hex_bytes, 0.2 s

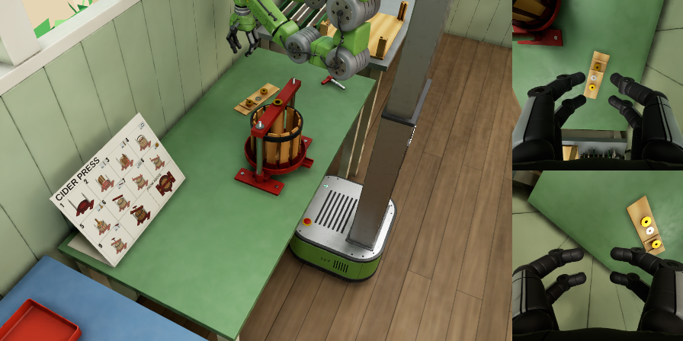R -33 967 1765, 0 100 0, 31 0 -95, 31, tips 18 -24 131, 18 23 131, -18 24 131, -18 -24 131. L -46 915 1478, 0 100 -1, -90 0 43, 33, tips 18 24 147, 18 -24 147, -18 -25 147, -18 25 147. Base. Camera 1228, 0 73 68, 100 0 0

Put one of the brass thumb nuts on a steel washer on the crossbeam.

8057FF7FF800800800C0580080080080080080080080080080080080057079E89A800800800BD5800800800800800800800800800800800800800800800
